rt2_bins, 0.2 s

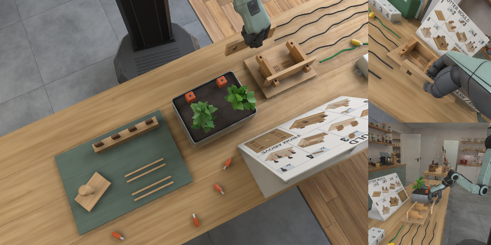R 442 326 100, 0 -1 -100, 96 27 -1, 7, tips 21 45 147, 29 72 148, 5 70 146, -13 48 80. Camera 916 -11 904, -28 4 -96, 26 96 -4

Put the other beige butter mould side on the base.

0 135 162 120 128 128 127 255 128 128 128 128 128 128 128 128 128 128 128 128
